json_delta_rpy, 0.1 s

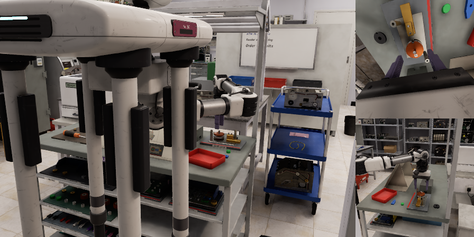R 808 -71 99, 0 -1 -100, -100 2 0, 65. Base. Camera -631 -473 514, 89 39 -25, 41 -91 1

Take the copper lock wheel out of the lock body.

{"arm": {"position": {"x": -0.1, "y": 0.1, "z": -4.9}}}
